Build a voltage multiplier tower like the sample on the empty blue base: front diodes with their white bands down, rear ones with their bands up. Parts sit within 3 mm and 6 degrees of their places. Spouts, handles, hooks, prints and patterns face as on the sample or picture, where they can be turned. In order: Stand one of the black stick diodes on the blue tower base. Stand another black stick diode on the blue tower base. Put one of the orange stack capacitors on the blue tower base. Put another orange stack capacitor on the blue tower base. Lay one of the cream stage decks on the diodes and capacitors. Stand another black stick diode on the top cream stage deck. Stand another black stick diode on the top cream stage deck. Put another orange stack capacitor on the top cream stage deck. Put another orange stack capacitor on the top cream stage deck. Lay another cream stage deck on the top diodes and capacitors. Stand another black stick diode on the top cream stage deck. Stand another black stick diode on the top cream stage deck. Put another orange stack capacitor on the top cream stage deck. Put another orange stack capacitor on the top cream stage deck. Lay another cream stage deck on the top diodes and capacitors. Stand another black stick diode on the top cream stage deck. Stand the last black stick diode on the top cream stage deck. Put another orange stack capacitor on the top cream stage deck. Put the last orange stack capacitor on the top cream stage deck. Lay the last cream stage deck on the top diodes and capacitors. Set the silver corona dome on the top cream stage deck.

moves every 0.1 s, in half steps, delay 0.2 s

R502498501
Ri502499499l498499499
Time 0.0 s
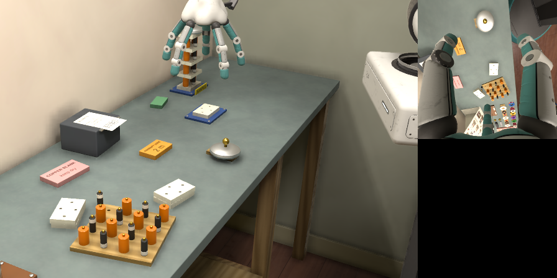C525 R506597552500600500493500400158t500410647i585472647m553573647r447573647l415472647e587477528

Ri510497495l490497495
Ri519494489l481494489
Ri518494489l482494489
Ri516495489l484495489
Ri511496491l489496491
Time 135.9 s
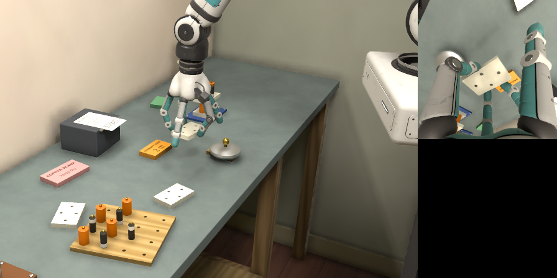C525 R500646571500600499417500555054t500465646i600467640m521529646r480529646l406470643e557503545

R515478607500494500500l503501501
R515478607501494498500
R515478607
R515478607502496501500
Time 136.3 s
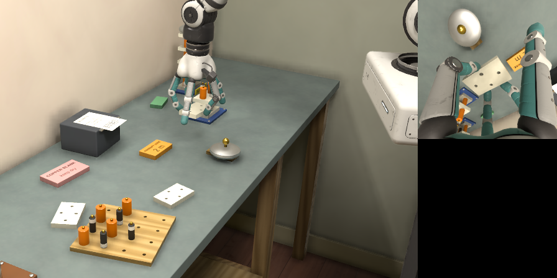C525 R503641595500600499414500551054t500465646i600467640m521529646r480529646l410471644e561504556

R515478607502494501500
R516480605500494500500
R515482607500494500500
R513484605502494501500r503492497
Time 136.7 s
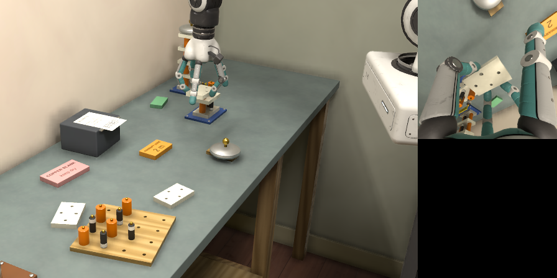C525 R506637618500600500412500548054t500465646i600467640m521529646r480529646l411471645e565508566

R514490598503496500500
R513498584501496498500
R509510555
R504516527502498501500
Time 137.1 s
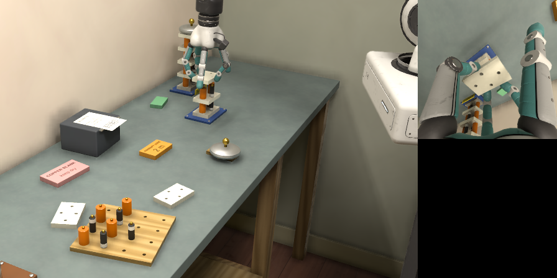C525 R509635641500600500411500545054t500465646i600468640m521529646r479528646l411471645e567516576

R502510507
hold
hold
hold
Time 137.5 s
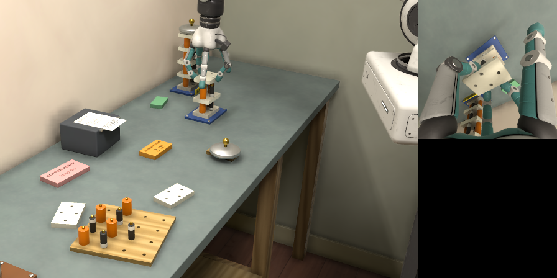C525 R510638646500600500410500543054t500465646i600468640m521529646r479528646l411471645e567523580

R501498498
hold
Rt500516494i501500499m494488496r508487495l497499499
Rt500525488i502499499m489481491r513480489
Rt500529485i501500499m487479489r515478487l499499499
Rt500529485r514478488l501500501
Ri499500500l502500501
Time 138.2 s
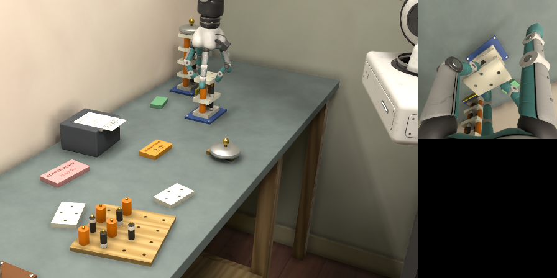C525 R510638646500600500410500543053t500465646i599468641m520528646r480528646l408470644e567523580

Ri496501502r512478489l502501501
Ri495502503m488479490
Ri494502503r512477489
hold
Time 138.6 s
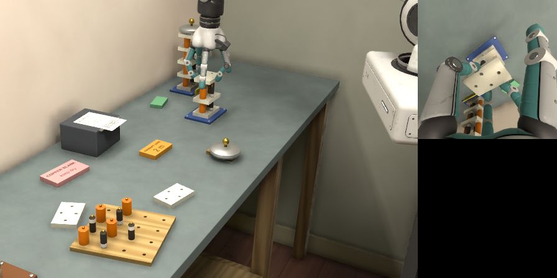C525 R510638646500600500410500543052t500466646i598468641m520527645r481528645l410471645e567523580

Ri495501502
R503496497i496501502
R502496494
hold
hold
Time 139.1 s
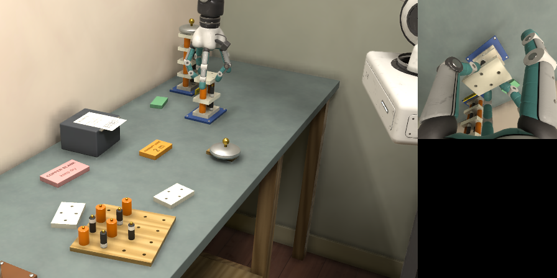C525 R510638646500600500410500543051t500465646i591470644m520527646r481527646l411471645e567523580

Rr511477488
hold
hold
R501502498m490479490r511477488
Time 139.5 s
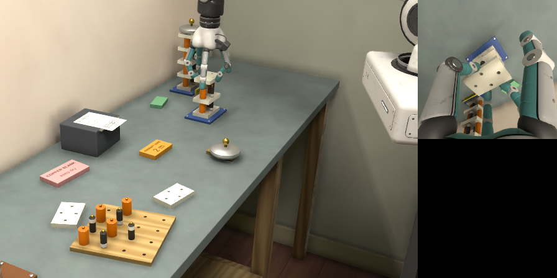C525 R510638646500600500410500543051t500465646i589471645m519527646r481527646l411471645e567522580

R501506498
R501510498
R501510498
R501508498
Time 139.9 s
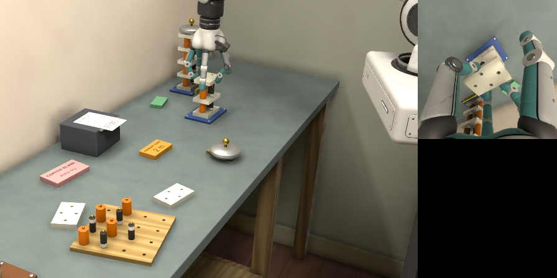C525 R510639646500600500410500543051t500465646i589471645m519527646r481527646l411471645e567523580

R501506498
R503504500
R503504500
R504506498
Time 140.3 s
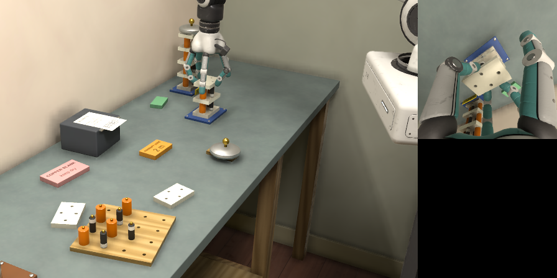C525 R510641646500600500410500543051t500465646i589471645m519527646r481527646l411471645e567525581

R503506497m490478490r510476488
R503506497
R504508495
hold
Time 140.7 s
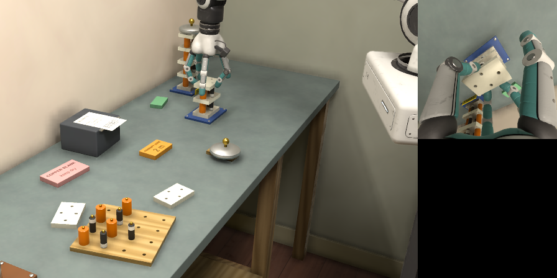C525 R510642646500600500410500543051t500465646i589471645m520527646r481527646l411471645e567525581

hold
R503502497
R503498497t500522490m492484493r509482492
Rt500508497m497494498r503493498
Rt500499500m500500501r499500500
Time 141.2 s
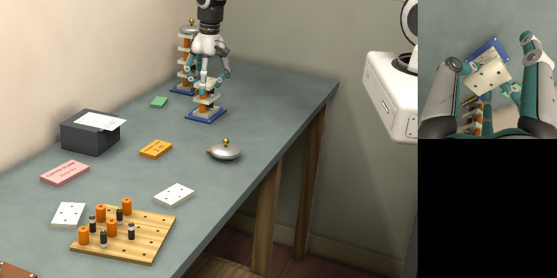C525 R510642646500600500410500543051t500465646i589471645m520527646r481527646l411471645e567525581

Rm500501500
Rm501500500r500501500
Rt500500499m501500500
Rt500498500m502502500r498502500
Rt500493500i508498496m505505500r495505500l492497496
Ri515495491m506506500r494506500l485495491
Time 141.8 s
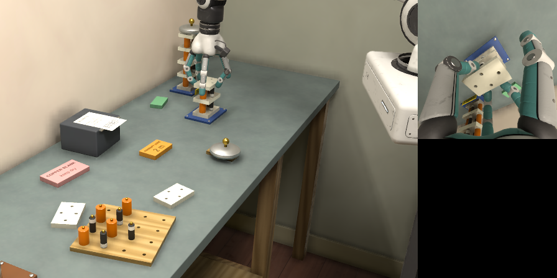C525 R510642646500600500410500543056t500463646i589471645m521529646r480530646l411471645e567525581

Rt500496500i518494489m504504500r496504500l484495490
R501494498m501502500l486496490
R501480498i509497493l490497492
R501466496i506498495
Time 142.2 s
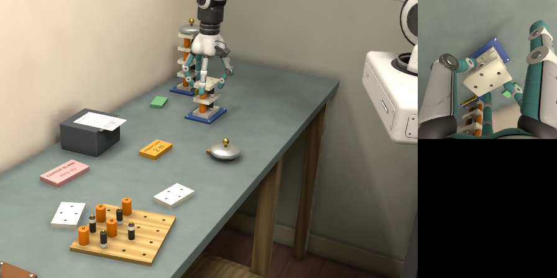C525 R510643646500600500410500543071t500457646i605466636m526535646r474535646l396466637e567525581

R498460480l496498497
R494466461t500500501m499499500r501499500
R488476433500498500500t500504500i501500499m497496500r503496500
R485488409500496500500t500507500m495493500r505494500
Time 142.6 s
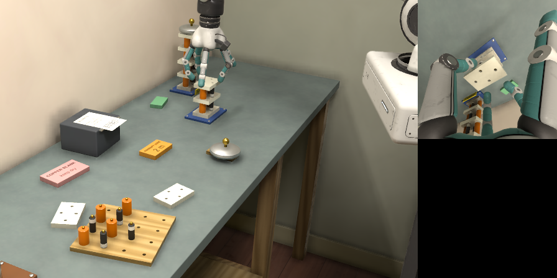C525 R509636643500600500410500543071t500457646i612464630m525535646r474535646l388464630e567521579

R481496395t500510500m494492500r506492500
R480500390500498500500t500511500m494491500r506491500
R480504390500496500500t500511500m493491500r507491500
R480506390t500511500m493491500r507491500
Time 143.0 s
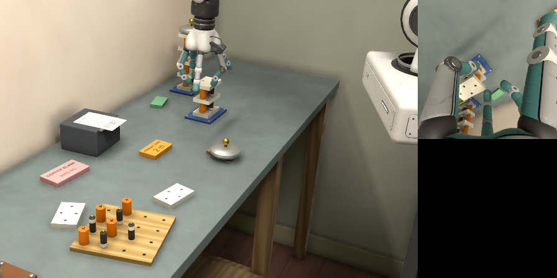C525 R505635624500600500409500542054t500465646i611464631m520528646r479528646l387463629e566511570

R482508391500496500500t500511500m494491500r507491500
R482508391t500506498i501500499m496495498r503495498l501501501
R481506392t500499500i502499498m500499500r500499500l499500500
R481506392497496500500t500501500m499498500r501499500
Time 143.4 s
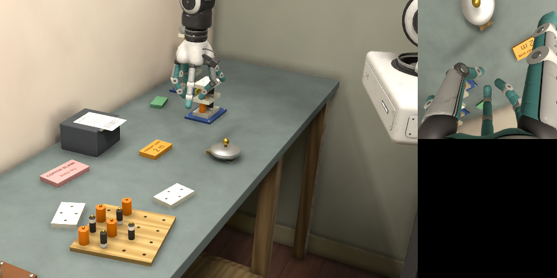C525 R501636600500600501408499539027t500479646i611464631m513518647r487518647l388463629e563505559

R481506392t500506498i502499498m497496498r503496498l501500501
R481508392500496500500t500516491i498501502m491488492r509488492l504501503
R481508392500496500500t500500501i501500499m500500501r500499501l500500499
R481506392t500499501i501500499m500500501r500500501l499500499
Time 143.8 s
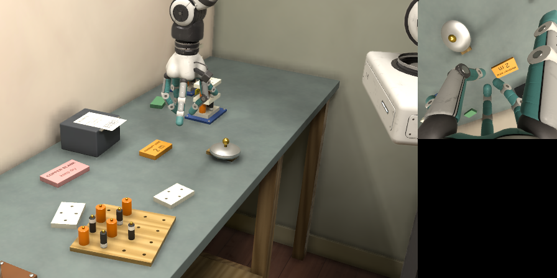C525 R496638577500600501407500537019t500483644i612464630m510514645r489515645l388464630e560501548

R479506394499498502500t500505498i499500501m497496498r503496498l503501503
R481508392497496500500t500497502i502499498m501502502r499502502l498500499
R481508392t500494504i503499497m503504503r497504503
R479506394500496500500r497505503
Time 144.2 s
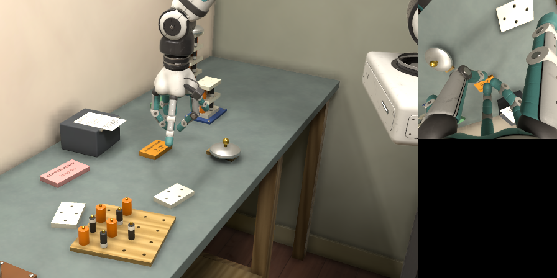C525 R491640553500600501406500535008t500489642i610464632m507510643r492510643l390464631e556500537

R479506394
R482508394499496502500
R482508394
R481508395497496500500
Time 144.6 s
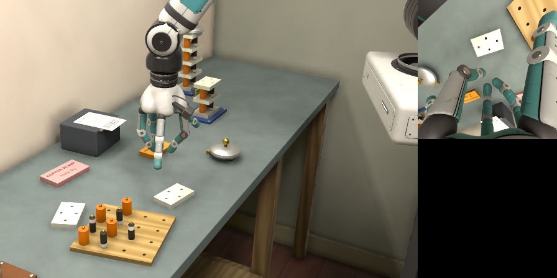C525 R486642529500600501405500533021t500481647i611464631m511515647r489515646l387464629e553502525

R479506394
R482508394500496500500
R482508394
R482510396499498502500
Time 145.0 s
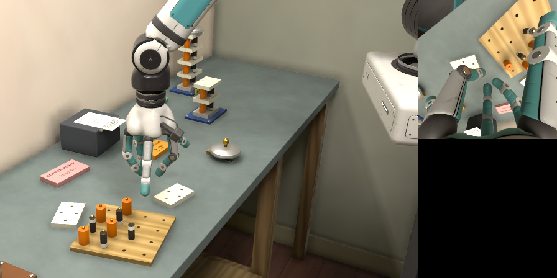C525 R481644506500600501405500530021t500481647i611464631m511515647r489515646l387464629e550505514

R482510404497498500500
R484512416497496500500
R489512444
R496512471
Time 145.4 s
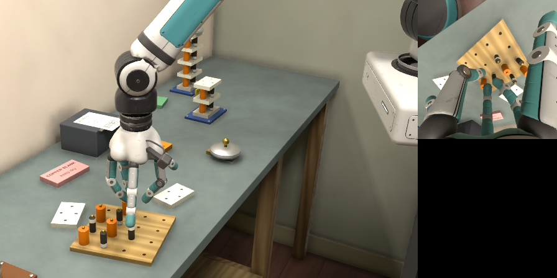C525 R476647484500600501404500528021t500481647i611464631m511515647r489515646l387464629e547511502

R499508492
R501502498
hold
hold
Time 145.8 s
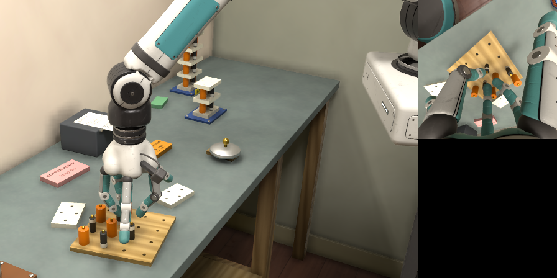C525 R475649477500600500404500527021t500481647i611464631m511515647r489515646l387464629e546515498

hold
hold
R502498507
hold
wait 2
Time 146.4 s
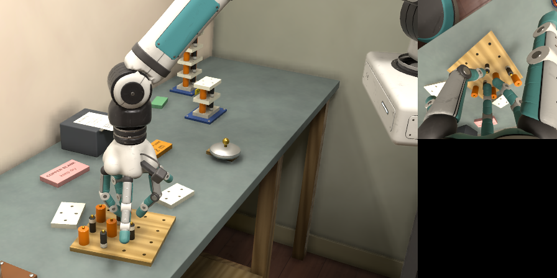C525 R475650478500600500404500527021t500481647i611464631m511515647r489515646l387464629e546515498

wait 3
R502508501
R503520500
R504532501
R502536501
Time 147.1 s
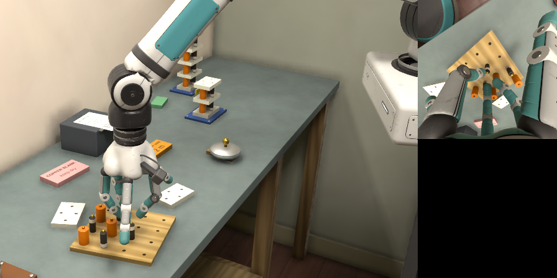C525 R475651478500600500404500527021t500481647i611464631m511515647r489515646l387464629e545516498

R502532501
R502520501
R503508503
hold
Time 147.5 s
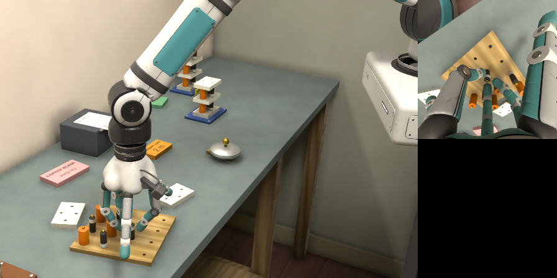C525 R475658478500600500404500527021t500481647i611464631m511515647r489515646l387464629e543521497

hold
Rt500504500m498497500r502498501
Rt500506500m497496500r502496500
Rt500506500m497495500r503496500
Rt500506500m496495500r503495500
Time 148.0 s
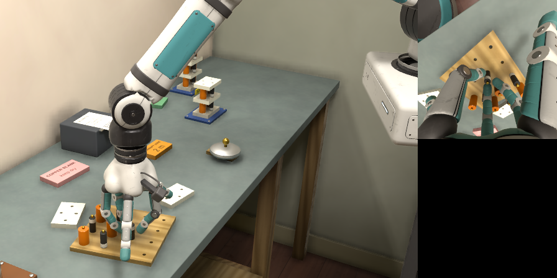C525 R475659478500600500404500527020t500482647i611464631m511515647r489515647l387464629e543522497

Rt500506500m496495500r503496500
Rt500502499m498498499r501499499
Rt500512492i500500499m493490493r506491494l502500501
Rt500523483i497501502m487483485r512484486l504501504
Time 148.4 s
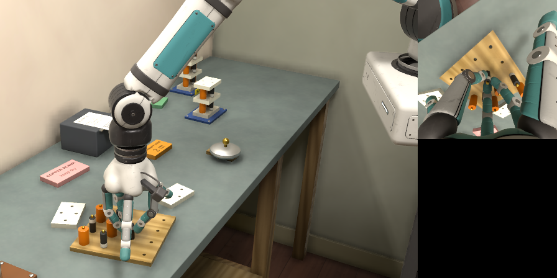C525 R475659478500600500404500527010t500488648i611464631m508511648r492511648l387464629e543522497

Rt500529477i495502504m484478480r516479481l506502505
Ri495502504l506502505
R502490501t500527479i497501503l506502505
R502474501i498500501l506502505
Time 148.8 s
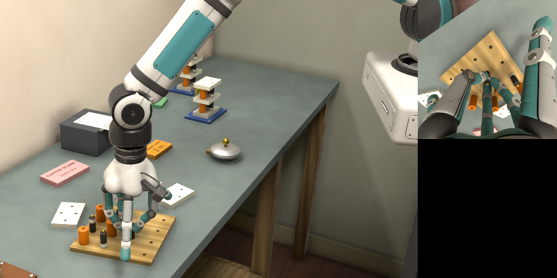C525 R475659478500600500404500527007t500490646i605466636m507509647r493510646l391465632e543522497

R506464515l506502504
R511460540i498501501l506502504
R513462568i496502503l505501503
R517468592i495502503r515479482l506502503
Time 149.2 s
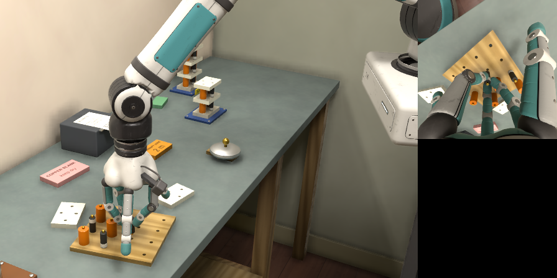C525 R476655479500600500404500527007t500490646i600467640m507509647r493510646l398467638e544518498

R519474605
R521478609m485478481l505502503
R522482607i497501501l505502503
R522484607
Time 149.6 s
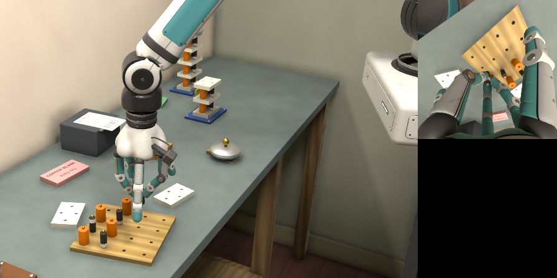C525 R479648497500600500404500527007t500490646i595469643m507509647r493510646l406469643e547510508

R521482609i497501501l502500501
R521482609t500526480i496501502l501500500
R519482608
R522484607
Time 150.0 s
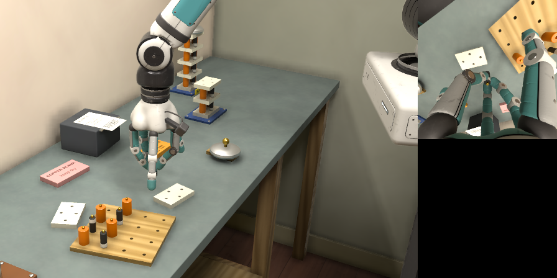C525 R483645520500600499404500527006t500490646i592470644m507509647r493510646l410471645e550505520

R521484609503500500500
R521484609
R521484606
R521484606
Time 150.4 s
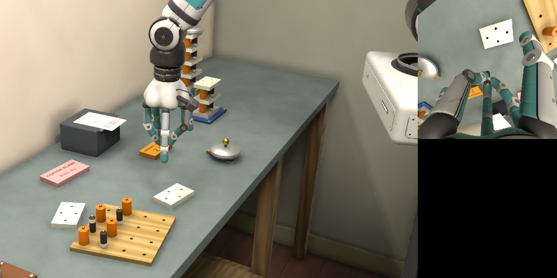C525 R488641544500600500404500527006t500490646i589471645m507509647r493510646l410471645e554502531

R521484606
R519484608
R521484609
R522484607
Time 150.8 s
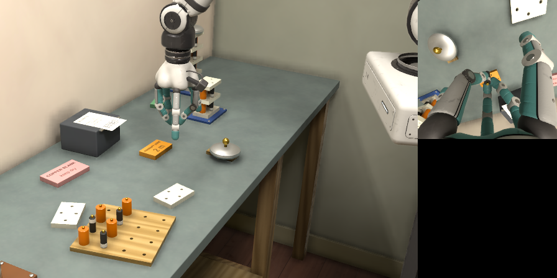C525 R492638567500600500404500527006t500490646i589471645m507509647r493510646l410471645e557501542

R521484606
R521484606
R521484606
R521482606
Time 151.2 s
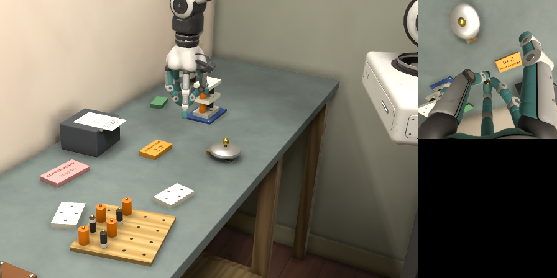C525 R496635591500600500404500527006t500490646i589471645m507509647r493510646l410471645e561502553

R521484606
R521484606
R522484605
R521484606
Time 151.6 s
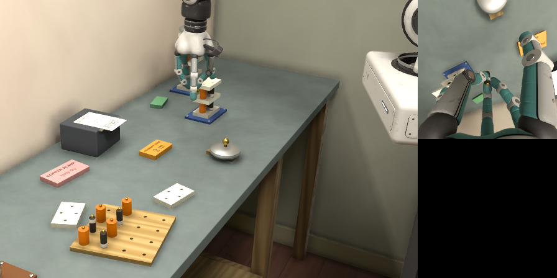C525 R501632614500600500404500527006t500490646i589471645m507509647r493510646l410471645e564507564

R520486600
R519490589
R514496567
R508504540
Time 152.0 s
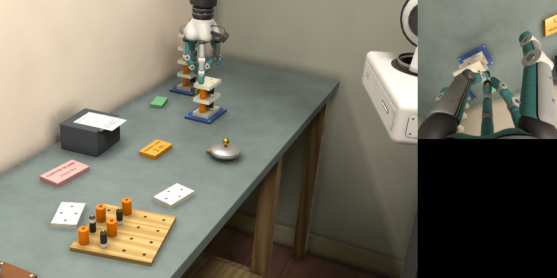C525 R505629637500600500404500527006t500490646i589471645m507509647r493510646l410471645e567515574

R504506517
hold
hold
R501496498
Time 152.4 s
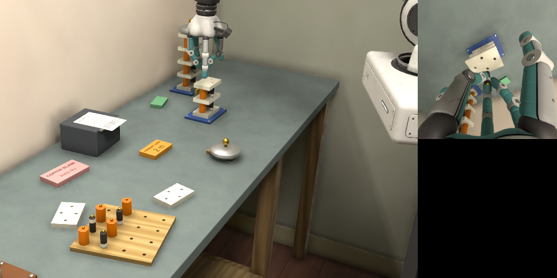C525 R507630648500600500404500527006t500490646i589471646m507509647r493510646l410471645e567521579

hold
hold
R503498497
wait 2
Rt500526481m485477480l501500500
hold
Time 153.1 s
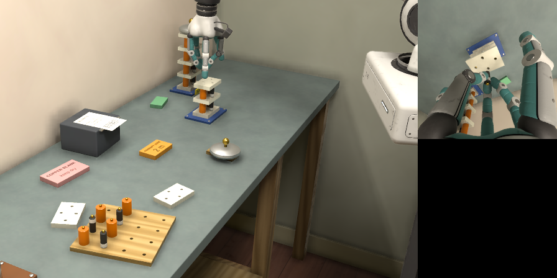C525 R507630648500600501404500527006t500490646i589471646m507509647r493510646l411471645e567521579

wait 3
R501498496
R502498494
hold
hold
R501496498
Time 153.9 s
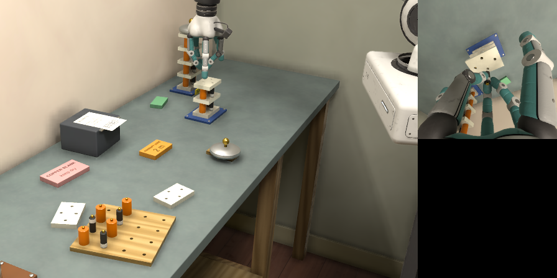C525 R507630647500600501404500527006t500490646i589471646m507509647r493510646l411471645e567521579

hold
R503502497499500504500
R503508497499500507500
R503512497
R503512497
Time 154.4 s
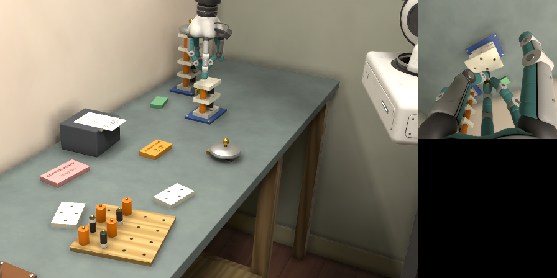C525 R507630647498600500404498527006t500490646i589471646m507509647r493510646l411471645e568520579

R501510498
R501506498
R503504497
R503504497
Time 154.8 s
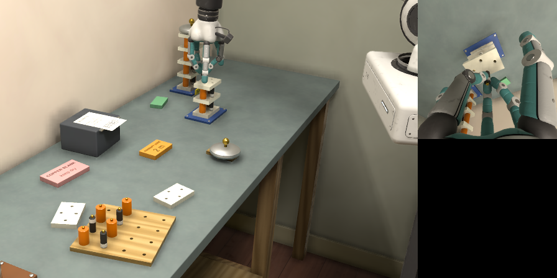C525 R507633647497600500404497527006t500490646i589471646m507509647r493510646l411471645e568521579

R503506497
R503506497
R503506497
R503508497
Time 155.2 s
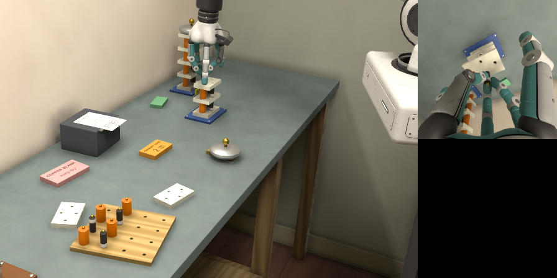C525 R507635647497600500404497527006t500490646i589471646m507509647r493510646l411471645e568522580

R503510497
R504512495
hold
R504512495
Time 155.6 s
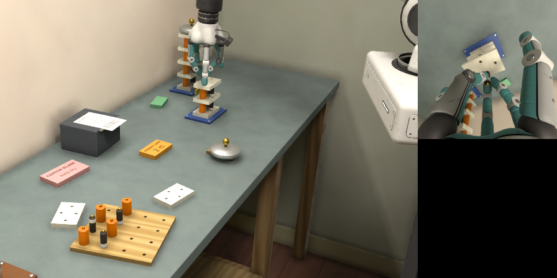C525 R507635647497600501404496527006t500490646i589471646m507509647r493510646l411471645e567522580

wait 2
R503504497
R503498497t500520487m488483486r512483487
R501496498t500507496m496494496r504494496
Rt500500499m500501500r500501500
R503498497t500500499
Rt500500499m500500499r500500499
